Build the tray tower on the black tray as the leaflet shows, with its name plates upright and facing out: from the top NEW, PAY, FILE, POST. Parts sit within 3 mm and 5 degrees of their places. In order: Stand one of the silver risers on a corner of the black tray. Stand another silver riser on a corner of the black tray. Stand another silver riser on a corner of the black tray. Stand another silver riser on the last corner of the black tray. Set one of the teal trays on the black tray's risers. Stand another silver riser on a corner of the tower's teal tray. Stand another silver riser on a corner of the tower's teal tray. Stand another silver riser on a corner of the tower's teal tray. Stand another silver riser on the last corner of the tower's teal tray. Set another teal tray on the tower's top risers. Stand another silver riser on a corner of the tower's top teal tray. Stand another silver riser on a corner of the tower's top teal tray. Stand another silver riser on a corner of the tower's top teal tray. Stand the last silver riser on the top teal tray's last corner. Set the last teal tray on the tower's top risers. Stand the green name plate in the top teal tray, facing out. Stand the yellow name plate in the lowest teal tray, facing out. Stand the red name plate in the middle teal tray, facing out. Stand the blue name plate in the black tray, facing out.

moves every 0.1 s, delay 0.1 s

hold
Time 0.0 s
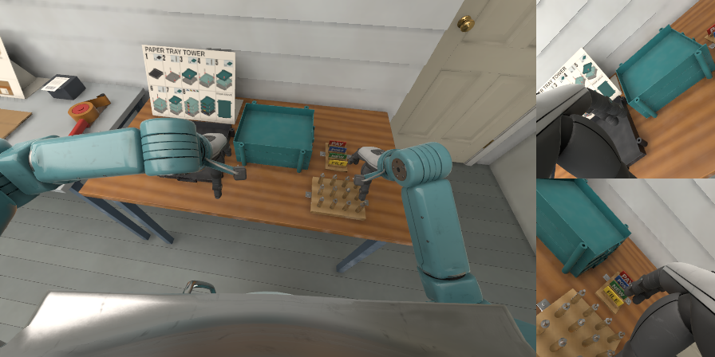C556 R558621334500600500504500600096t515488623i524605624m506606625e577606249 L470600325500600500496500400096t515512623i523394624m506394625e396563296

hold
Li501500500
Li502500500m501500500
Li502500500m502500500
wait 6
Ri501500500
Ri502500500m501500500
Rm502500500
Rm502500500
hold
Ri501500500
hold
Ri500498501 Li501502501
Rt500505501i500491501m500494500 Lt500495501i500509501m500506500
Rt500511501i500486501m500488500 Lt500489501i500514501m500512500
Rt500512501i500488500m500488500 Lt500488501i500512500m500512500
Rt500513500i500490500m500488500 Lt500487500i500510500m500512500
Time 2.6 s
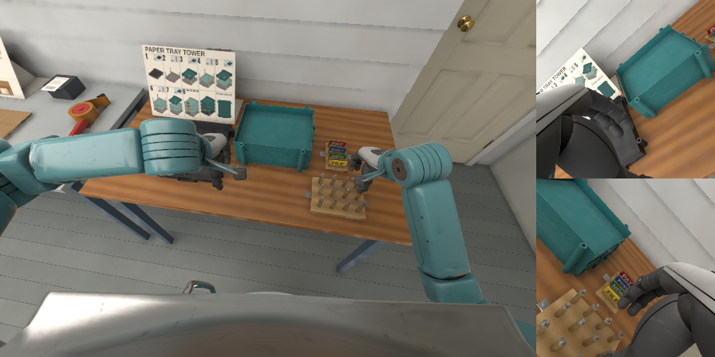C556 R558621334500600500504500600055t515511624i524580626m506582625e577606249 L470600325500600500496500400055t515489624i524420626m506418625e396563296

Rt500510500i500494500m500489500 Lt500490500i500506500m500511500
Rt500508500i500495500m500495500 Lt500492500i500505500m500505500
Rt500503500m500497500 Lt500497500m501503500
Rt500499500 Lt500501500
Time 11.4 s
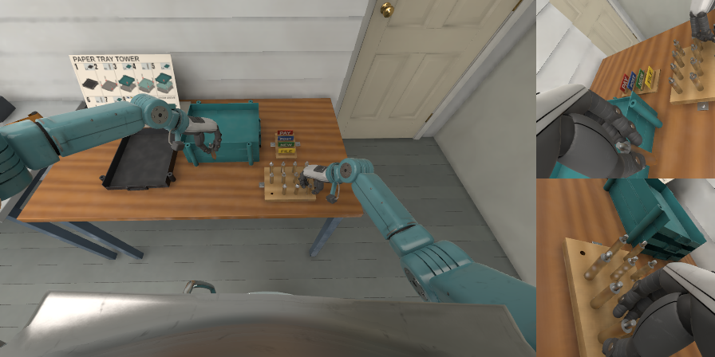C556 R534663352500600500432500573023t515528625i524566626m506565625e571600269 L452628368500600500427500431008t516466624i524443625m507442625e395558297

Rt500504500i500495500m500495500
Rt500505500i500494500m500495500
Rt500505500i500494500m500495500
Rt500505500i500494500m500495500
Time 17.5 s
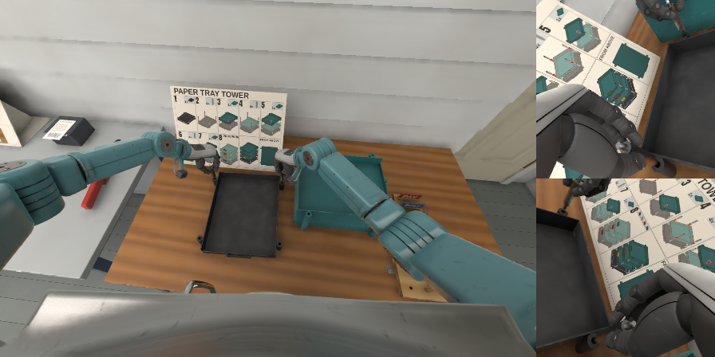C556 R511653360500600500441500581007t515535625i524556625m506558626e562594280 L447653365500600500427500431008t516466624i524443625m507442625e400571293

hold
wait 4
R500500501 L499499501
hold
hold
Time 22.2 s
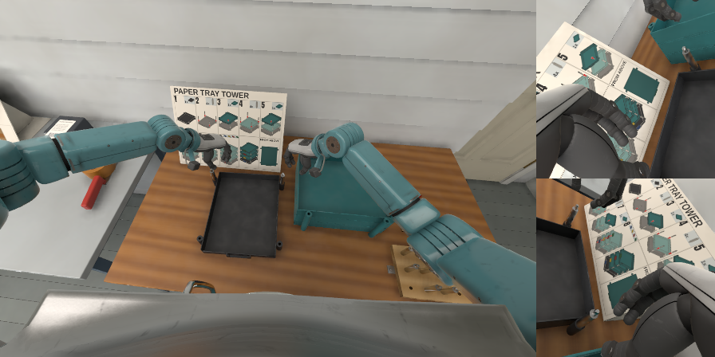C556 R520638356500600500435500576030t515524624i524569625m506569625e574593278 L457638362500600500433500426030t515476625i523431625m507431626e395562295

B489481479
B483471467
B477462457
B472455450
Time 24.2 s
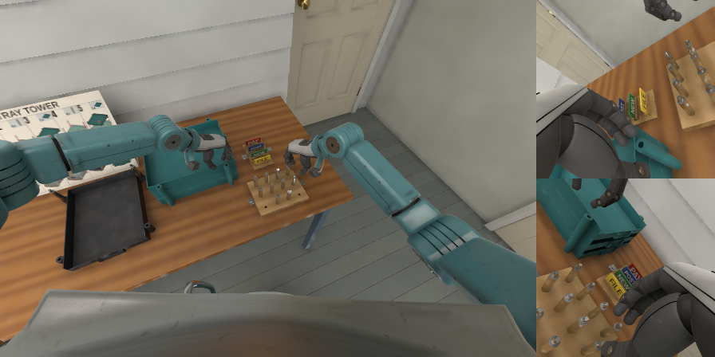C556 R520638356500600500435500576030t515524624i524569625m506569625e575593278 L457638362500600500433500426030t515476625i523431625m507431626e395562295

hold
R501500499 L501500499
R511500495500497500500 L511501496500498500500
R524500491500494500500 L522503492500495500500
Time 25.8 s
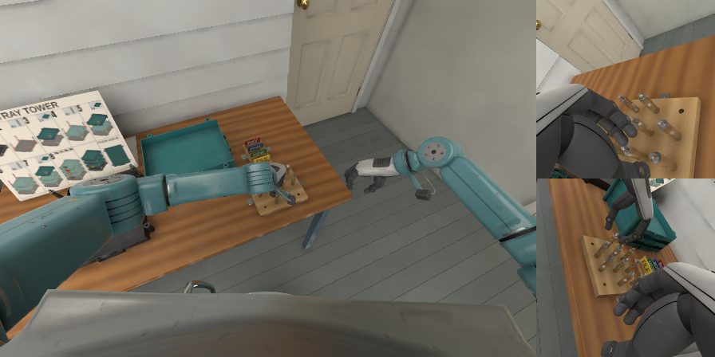C556 R567637336500600500410500544030t515524624i524569625m506569625e607584260 L504651343500600500467500406030t516476625i523431625m507431626e429584295

L500525500
L500517500
L500509500
hold
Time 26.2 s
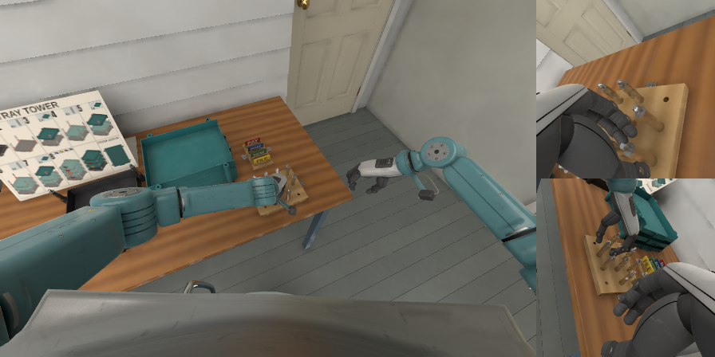C556 R568638336500600500410500544030t515524624i524569625m506569625e607584260 L505663342500600500467500406030t516476625i523431625m507431626e434588291

hold
Lt500497500i500502500m499504500
Lt500494500i500505500m499506500
Lm500506499
Lt499495500i500505500m500506499
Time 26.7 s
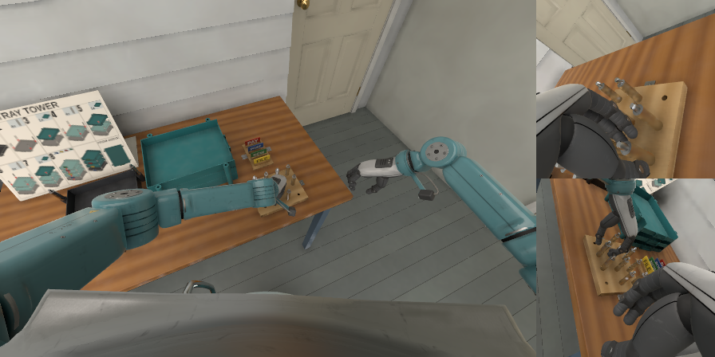C556 R568638336500600500410500544030t515524624i524569625m506569625e607584260 L505663342500600500467500406025t516473625i523433625m506434626e434588291

Lt499496500i500505500m500506500
Lt500495500i500505500
Lt500495500i500505500m500505500
Lt500495500i500505500m500506500
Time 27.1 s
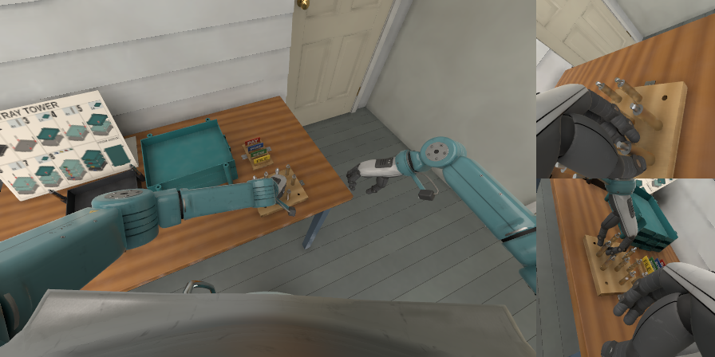C556 R568638336500600500410500544030t515524624i524569625m506569625e607584260 L505663342500600500467500406011t515467625i523440625m506441626e434588291

Lt500500499i500505500m500501500
Lt500497499i500501500m500502499
L500499500t500495498m500502498
L500489500i500500499
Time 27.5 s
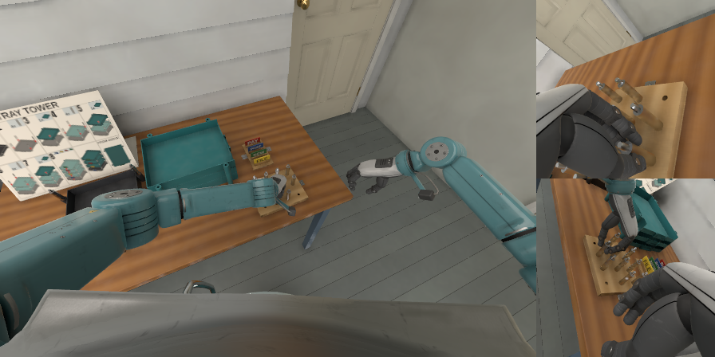C556 R568638336500600500410500544030t515524624i524569625m506569625e607584260 L505663343500600500467500406009t515467625i524443626m506443626e434588291

L500477500t500495499
L500464500e487487510
L498456500e484483513
L492455500499501500500
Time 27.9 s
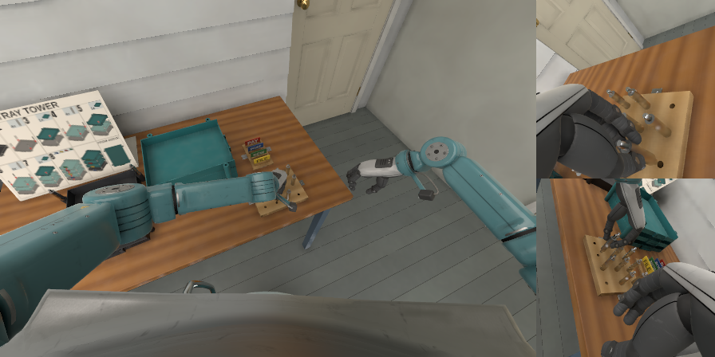C556 R568638336500600500410500544030t515524624i524569625m506569625e607584260 L505651343500600501467501406008t515465625i524442625m507443626e428584295

L482460500499502500500
L469471500500504500500
R498499500 L458483500500506500500
R488501502 L453489501499507500500e453482493
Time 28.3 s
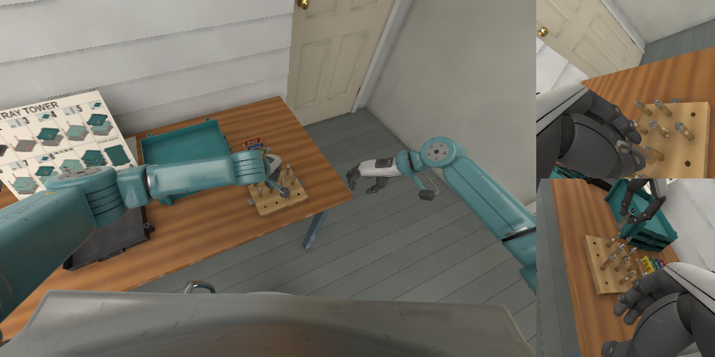C556 R568638336500600500410500544030t515524624i524569625m506569625e607584260 L497637342500600500464501407008t515465625i524442625m507443625e418579297

R476502504 L452491501499507500500e455480491
R464504507 L452492500499507500500e457480487
R455505509 L452492500500507500500e459480485
R451505510 L452492501500507500500
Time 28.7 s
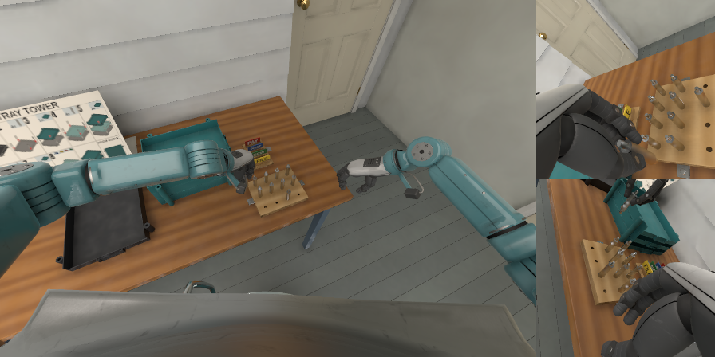C556 R558639338500600500410500544030t515524624i524569625m506569625e603587263 L477633343500600500454500411008t515465625i524442625m507443625e399571292

R451505510 L453492501499506500500
R451504510501499500500 L460492500499506500500
R451505509 L467494500500505500500
R451506509 L476496501500503500500
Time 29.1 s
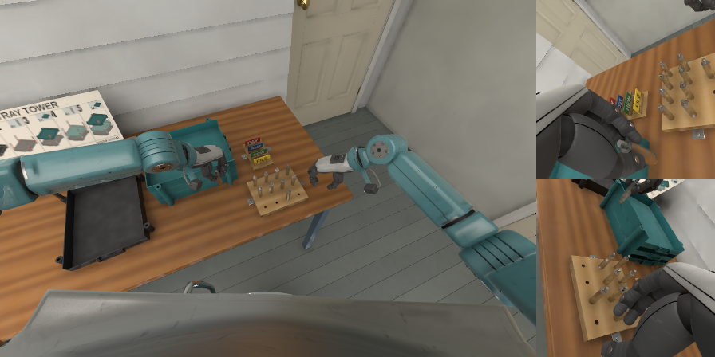C556 R537641342500600500410500543030t515524624i524569625m506569625e591591271 L457629343500600500446500416008t515465625i524442625m507443625e384562285

R454510509 L483497500499502500500
R464523507 L491499500
R476535505
R489538502 L501500500
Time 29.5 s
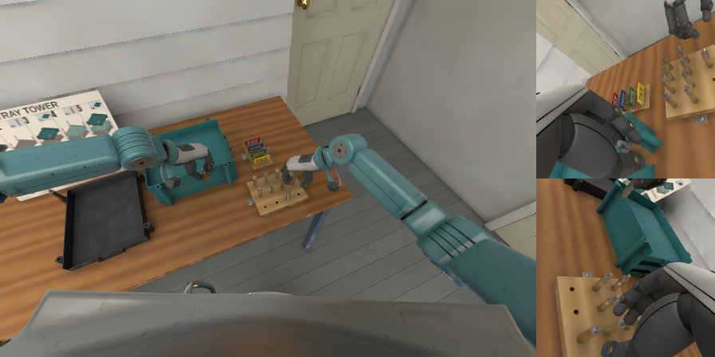C556 R518646346500600500410500543030t515524624i524569625m506569625e577593277 L449628343501600499443500418008t515465625i524442625m507443625e379559281

R497534500
R500526499
R500517500
R500509500
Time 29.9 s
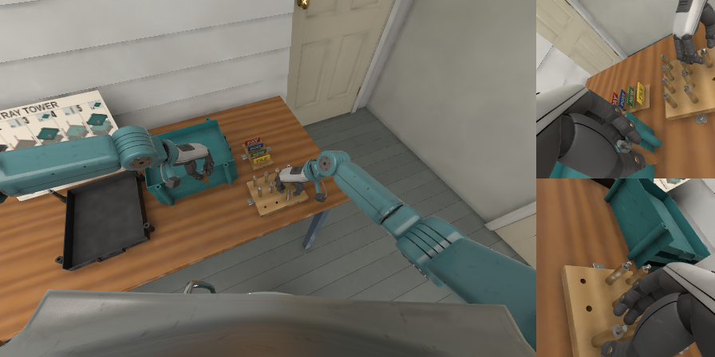C556 R515661347500600500410500543030t515524624i524569625m506569625e569595278 L449628343500600499443500418008t515465625i524442625m507443625e379559282

hold
hold
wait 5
Rt500505500i500495500m500495500
hold
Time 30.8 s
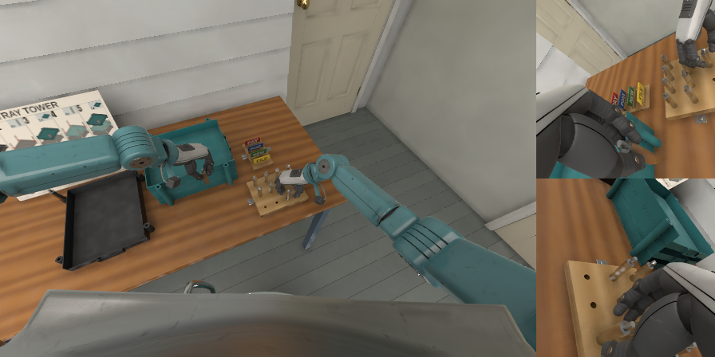C556 R515663347500600500410500543030t515524624i524569625m506569625e568595278 L449628343500600499443500418008t515465625i524442625m507443625e379559282

Ri499495500m500495500
Rt500504500i499495500m500495500
Rt500504500i500495500m500495500
Ri500495500m500495500
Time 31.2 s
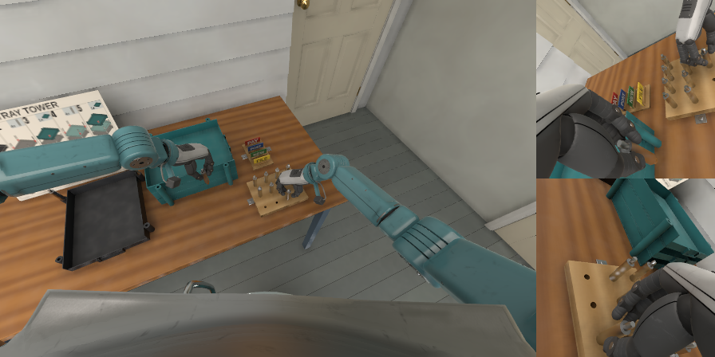C556 R515663347500600500410500543019t515529624i524563625m506563625e568595278 L449628343500600499443500418008t515465625i524442625m507443625e379559282

Rt500504500i500495500m500495500 Lt501496499i499503499
Rt500504500i500495500m500495500
Rt500504500i500495500m500495500
Rt500501500i500497500m500499500
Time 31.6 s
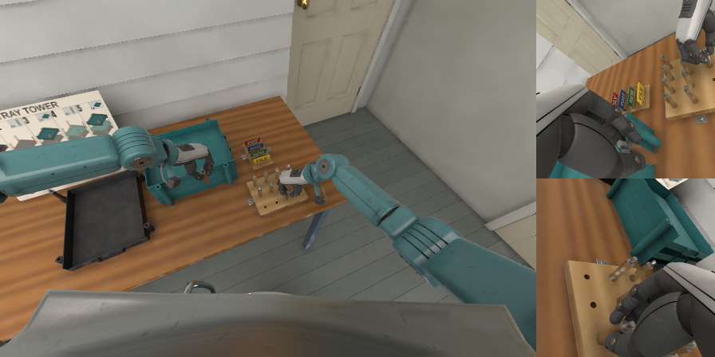C556 R515663347500600500410500543009t516533625i524557626m506558626e568595278 L449628343500600499443500418008t516465625i524442625m507443625e379559282

Rt500503499i500499499m500498499
hold
R500495500
R500484500
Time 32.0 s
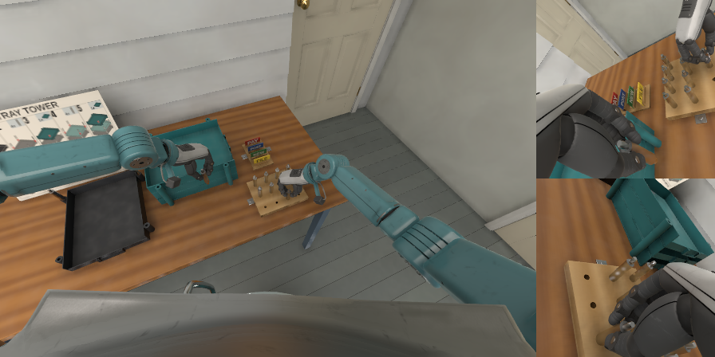C556 R515663347500600500410500543008t516533625i524555625m506557626e568595278 L449628343500600499443500418008t516465625i524442625m507443625e379559282

R501472500
R500462500
R500457500
R499456498
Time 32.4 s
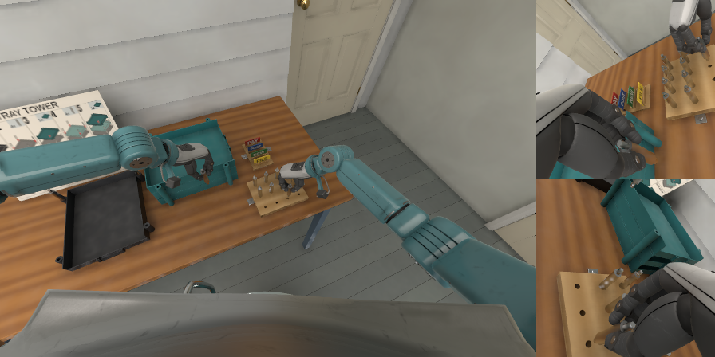C556 R515652347500600501410500543008t516533625i524556625m506557626e573594277 L449628343500600499443500418008t516465625i524442625m507443625e379559282

R499460496499503500500
R498468495499510500500
R497476494499513501500
R497482494500512501500
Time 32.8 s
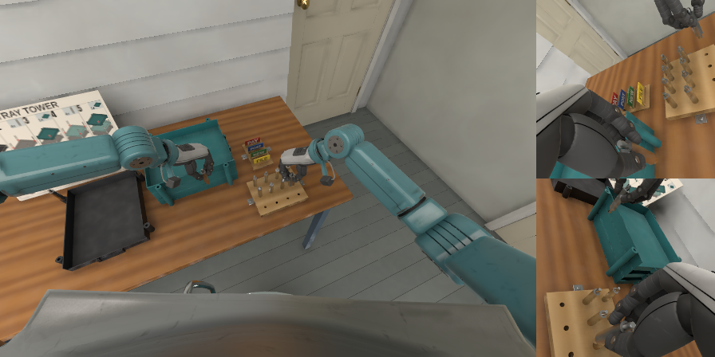C556 R515635345500600500413500549008t516533625i524556625m506557626e578592278 L449628343500600499443500418008t516465625i524442625m507443625e379559282

R497487495500509500500
R498491496500506500500
R498494498500504500500
hold
